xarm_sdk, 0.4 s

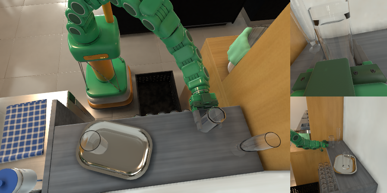R 742 530 47, 100 0 -1, 0 -100 0, 63. Camera 870 278 670, -40 4 -91, 12 99 -1
arm.set_servo_cartesian([741.7, 530.0, 47.3, 143.9, -89.5, 35.8])
arm.set_gripper_position(571)

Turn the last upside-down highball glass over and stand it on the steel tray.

arm.set_servo_cartesian([741.8, 530.1, 92.7, 216.5, -89.7, -36.7])
arm.set_gripper_position(499)
